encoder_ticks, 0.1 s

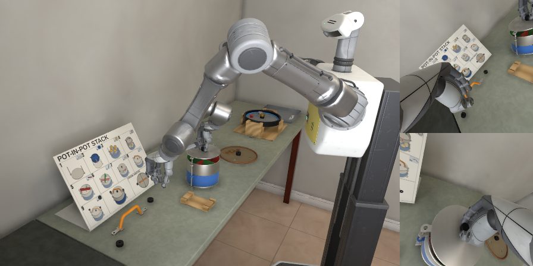R joints 94 39 -105 106 -112 89 -34, 545 -150 171, 0 -1 -100, 56 -83 1, 15, tips 16 34 134, 25 65 135, 6 65 135, -12 47 60. L joints 118 54 -147 109 150 4 -28, 645 260 220, 0 0 -100, -77 64 0, 16, tips 16 -34 134, 25 -66 135, 7 -67 135, -11 -43 71. Torso joints 790. Base. Camera 404 1230 822, 11 -92 -39, -99 -13 4
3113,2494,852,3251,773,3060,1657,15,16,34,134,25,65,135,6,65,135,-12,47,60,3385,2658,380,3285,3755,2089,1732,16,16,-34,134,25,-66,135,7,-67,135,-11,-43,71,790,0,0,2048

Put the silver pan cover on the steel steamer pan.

3107,2489,849,3248,766,3057,1661,0,15,52,128,24,56,132,6,56,131,-11,46,60,3385,2658,380,3285,3755,2089,1732,16,15,-35,134,25,-66,135,7,-67,135,-11,-43,72,790,0,0,2048
